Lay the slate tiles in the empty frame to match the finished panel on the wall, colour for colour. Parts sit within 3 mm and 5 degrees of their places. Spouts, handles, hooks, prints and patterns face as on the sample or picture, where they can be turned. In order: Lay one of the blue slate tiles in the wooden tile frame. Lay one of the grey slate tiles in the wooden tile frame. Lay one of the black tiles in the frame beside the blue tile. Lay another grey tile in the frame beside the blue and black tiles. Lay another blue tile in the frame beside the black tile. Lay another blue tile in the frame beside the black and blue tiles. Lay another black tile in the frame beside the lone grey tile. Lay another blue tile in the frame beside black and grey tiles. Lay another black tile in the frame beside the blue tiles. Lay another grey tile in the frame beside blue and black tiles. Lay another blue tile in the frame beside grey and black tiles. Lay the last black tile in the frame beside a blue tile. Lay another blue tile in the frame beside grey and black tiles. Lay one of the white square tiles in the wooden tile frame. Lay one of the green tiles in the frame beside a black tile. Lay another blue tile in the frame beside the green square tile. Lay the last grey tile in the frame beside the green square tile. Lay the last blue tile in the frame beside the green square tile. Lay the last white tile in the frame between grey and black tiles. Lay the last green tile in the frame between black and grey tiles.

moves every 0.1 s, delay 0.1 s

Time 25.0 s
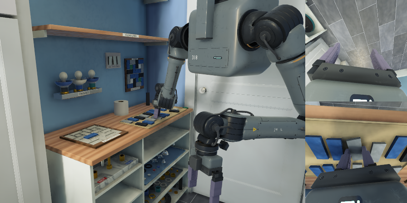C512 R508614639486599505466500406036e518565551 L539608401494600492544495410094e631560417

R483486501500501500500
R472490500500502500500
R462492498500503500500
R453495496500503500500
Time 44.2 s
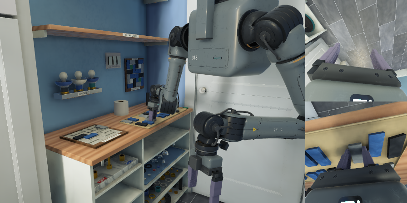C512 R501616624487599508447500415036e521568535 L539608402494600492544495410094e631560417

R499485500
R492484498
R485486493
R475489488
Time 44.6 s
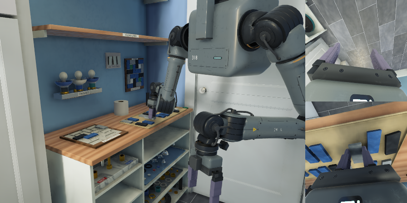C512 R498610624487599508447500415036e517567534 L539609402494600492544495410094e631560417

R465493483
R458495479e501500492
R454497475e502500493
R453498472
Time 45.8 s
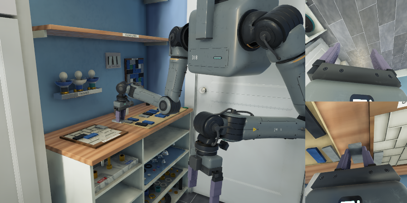C512 R447607588488599508447501415036e523568532 L539608401494600492544495410094e631560417

R467499457
R469499456
R471500454
R473500453
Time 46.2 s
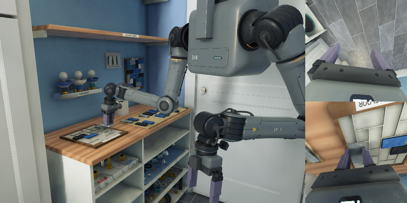C512 R433607569488599508447501415036e521568534 L539609402494600492544495410094e631560417

R475500452
R477500451
R479500451
R482501455
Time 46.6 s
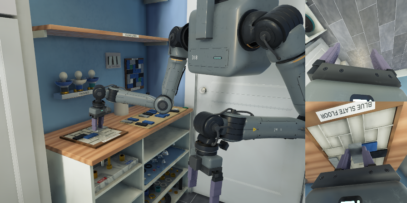C512 R420607545488599508447501415036e514566535 L539609402494600492544495410094e631560417

R486502461
R490504470
R494505480
R497506490
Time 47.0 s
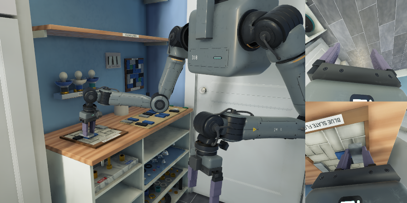C512 R415608531488599508447501415036e510565535 L539608401494599492543495410094e631560417

R499506497
R500504500
hold
hold
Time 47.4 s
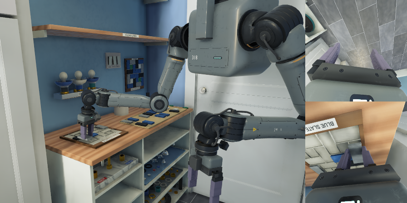C512 R414611528488599508447500415036e509565535 L539609402494600492543495410094e631560417

hold
R500503501
R501505501
R501506500
R500506500
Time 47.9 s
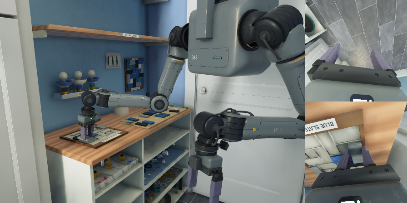C512 R414612528488599508447500415036e510565535 L539609402494600492544495410094e631560417

R500506500
R500506500
R500504500
hold
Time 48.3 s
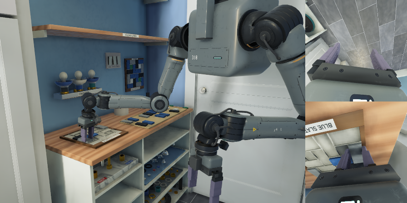C512 R414615528488599508447500415036e510565536 L539608401494600492544495410094e631560417

hold
R500500500500500501510
R500500500500500501509
hold
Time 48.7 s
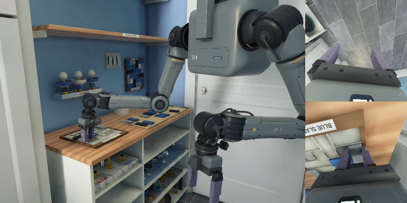C512 R414615528487599508447500415036e510565536 L539609402494600492543495410094e631560417

hold
hold
hold
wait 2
R500494500
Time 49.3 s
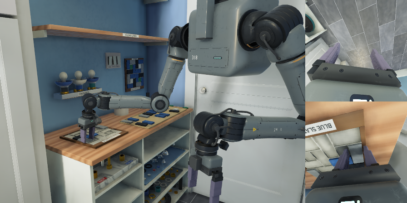C512 R414615528487599508447500415045e510565536 L539608402494600492544495410094e631560417

R500489501
R503489507
R506491514
R512494525
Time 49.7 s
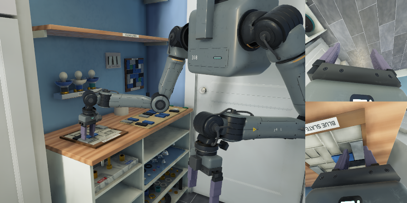C512 R415611531487599508447500415045e512565535 L539608401494600492543495410094e631560417

R516495533
R521497540
R524498543500501499500e516504496
R526499545e515504495
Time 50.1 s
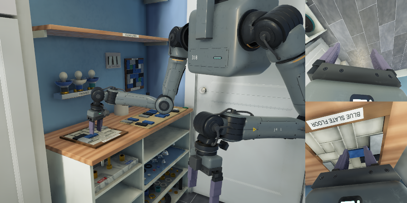C512 R423609545487599508447500415045e517567535 L539609402494600492543495410094e631560418

R527500544e516503495
R529501543e515502494
R530500542
R531500541
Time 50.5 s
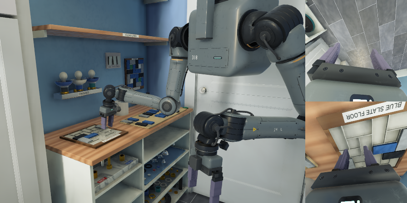C512 R437609567487599508447499415045e525569531 L539609402494600492544495410094e631560418

R532500540
R534500539
R535500537501501500500
R536500536
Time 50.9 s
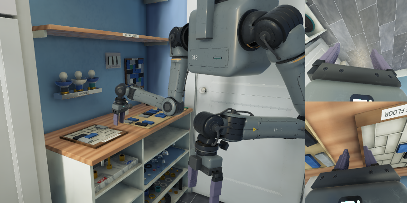C512 R450609582487599508447500415045e527569528 L539609402494600492544495410094e631560418

R537500536
R538500534
R539500533
R540500532500501499500e487498499
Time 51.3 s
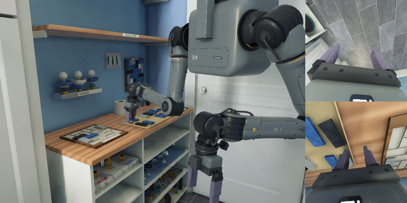C512 R467609597487599508446500416045e527569524 L539609402494600492544495410094e631560418

R540500531
R538500527
R534500522
R525501516
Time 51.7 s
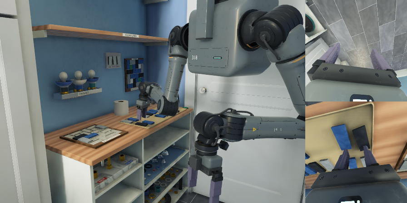C512 R486609611487599508446500416045e520567525 L539609402494600492544495410094e631560418

R517502511
R508504506
R502506502
hold
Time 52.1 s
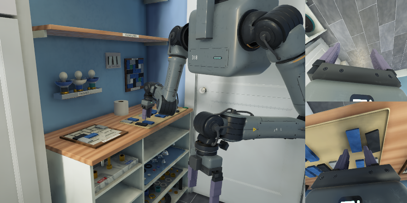C512 R490611614487599508446500416045e520568527 L539609402494600492544495410094e631560418

hold
R500500500
hold
R500501500
R500505500
R500509499
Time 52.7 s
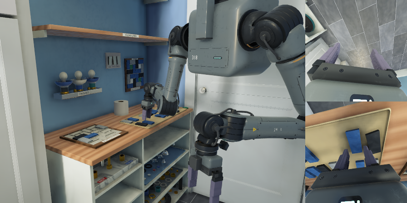C512 R490611614488599508445500416045e521568527 L539608401494600492544495410094e631560417

R500510499
R500509500
R500506500
hold
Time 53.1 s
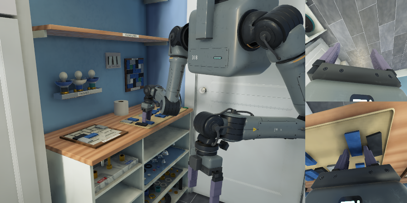C512 R490615614488599508446500416045e524568527 L539608401494600492544495410094e631560417

hold
R500500500500500500460
R500500500500500500460
R500500500500500500460
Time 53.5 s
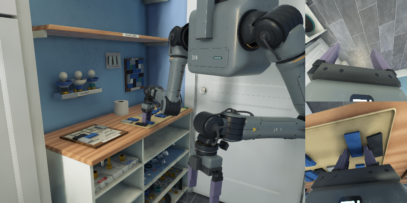C512 R490616614488599508446500416044e525568527 L539609402494600492544495410094e631560417

R500500500500500500460
R500500500500500500490
R500500500500500500490
R500500500500500500490
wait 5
R500492500
R499484500
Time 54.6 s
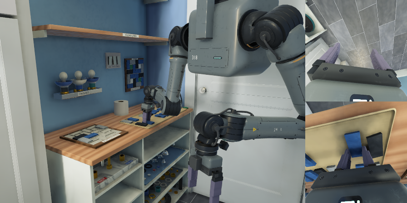C512 R491616614488599508446500416036e524568527 L539609402494600492544495410094e631560417

R493483497
R486486492
R478490486500500500500
R470492481
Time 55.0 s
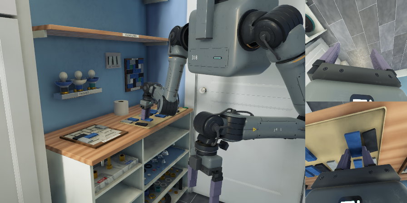C512 R486609611488599508445500416036e521568525 L539609402494600492544495410094e631560417

R462495477
R457497474e504501500
R456499473
R456499474
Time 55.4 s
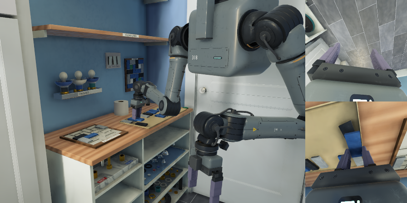C512 R469607601488599509445501416036e524568526 L539609401494600492544495410094e631560417

R456500474
R456500474500499501500
R456499474
R456499473
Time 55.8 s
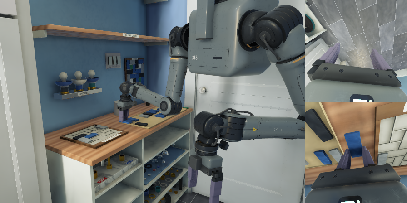C512 R450607589488599509446501416036e523568532 L539608401494600492543495410094e631560417

R456500473
R456500474
R456499474
R456499473499499500500
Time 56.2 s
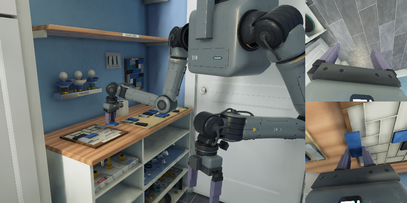C512 R433607579488599509446501416036e518567537 L539608401494600492544495410094e631560417

R456499473
R455499474
R456499474
R456499473
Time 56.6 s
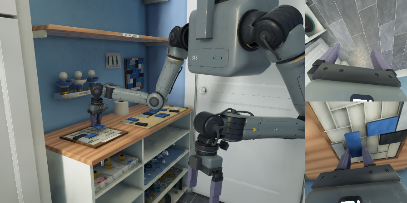C512 R413607567488599508447500415036e506563542 L539608401494600492544495410094e631560417

R456500473
R456500473500499501500
R460501475
R466502479
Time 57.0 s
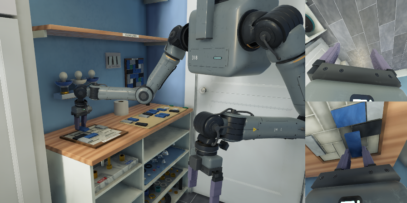C512 R391607554488599508447501415036e486551543 L539608402494599492544495410094e631560417

R474503484
R483504489
R492506495
R498507498
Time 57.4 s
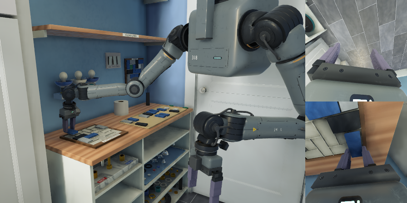C512 R382609548488599508447500415036e478545542 L539608401494599492543495410094e631560417

R500505500
hold
hold
hold
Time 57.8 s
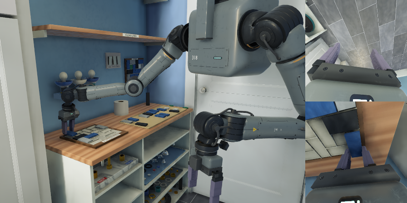C512 R381611548487599508447500415036e478544542 L539608401494600492543495410094e631560417

R500502500
R500505500
R499506500
R499506500
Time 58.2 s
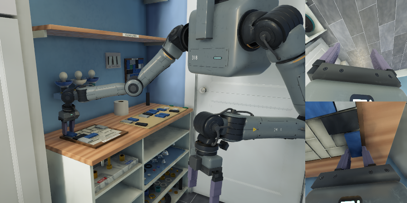C512 R381613548487599508447500415036e477544542 L539609401494600492544495410094e631560417

R500506500
R500506500
R500504500
hold
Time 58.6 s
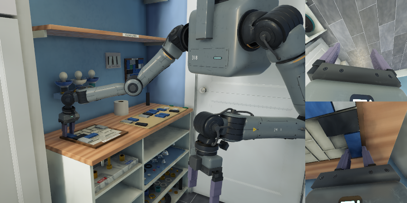C512 R381615548487599508447500415036e477544542 L539609402494600492544495410094e631560417

hold
R500500500500500500510
R500500500500500500509
hold
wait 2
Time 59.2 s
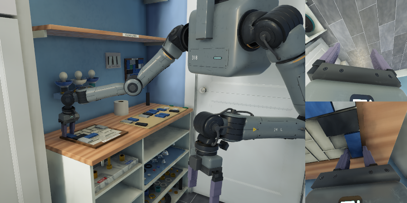C512 R381615548487599508447500415046e476543542 L539609402494600492544495410094e631560417

hold
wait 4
R500494500
R501489501e502501504
R506489505
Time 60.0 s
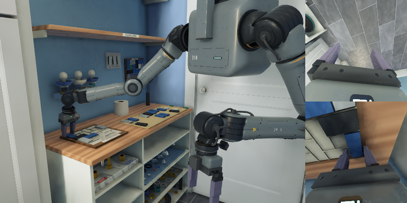C512 R381613548487599508447500415045e477544543 L539608401494600492544495410094e631560417

R512491511
R523494517
R530496523
R536498529
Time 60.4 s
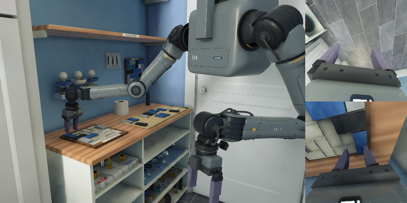C512 R387610553487599508447500415045e483549544 L539608401494600492544495410094e631560418

R540498533
R542499534
R542501534
R541501533
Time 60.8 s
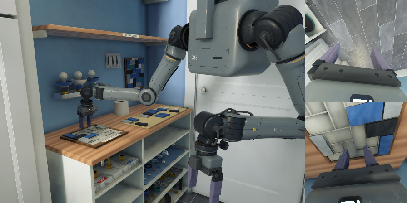C512 R406609568487599508447500415045e502560545 L539609402494600492544495410094e631560417

R541500533
R541500534
R541501534
R541501533
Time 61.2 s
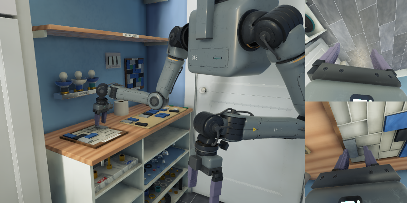C512 R424609583487599508447500415045e512565543 L539609402494600492544495410094e631560417

R541500533
R541500533
R541500533
R541500533
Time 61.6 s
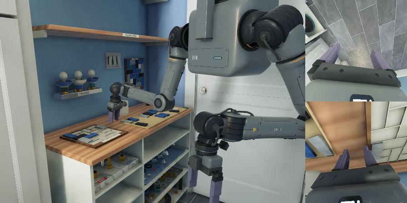C512 R441609596487599508447500415045e517567540 L539608401494600492544495410094e631560417

R541500534
R541500534e497499502
R541500533
R541500533
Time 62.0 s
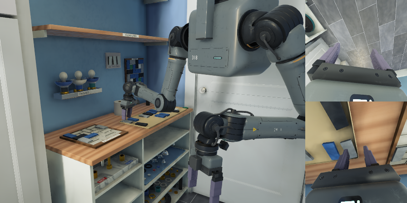C512 R461609612487599508447500415045e517567539 L539608401494600492543495410094e631560418

R541500533
R541500534
R541500534
R541499534
